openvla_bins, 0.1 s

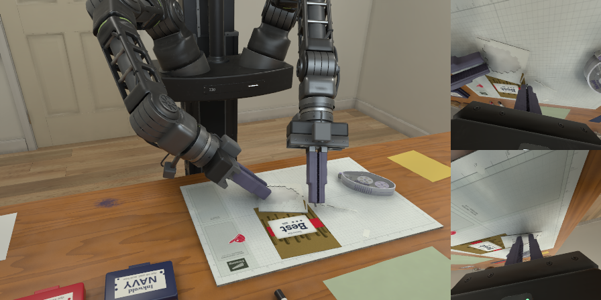R 73 78 703, 73 51 45, -22 -44 87, 16. L 174 90 660, -5 98 -18, 100 5 -1, 3. Camera 412, -1 -89 -45

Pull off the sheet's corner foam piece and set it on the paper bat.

128 128 128 128 128 128 37 131 128 128 127 116 120 0
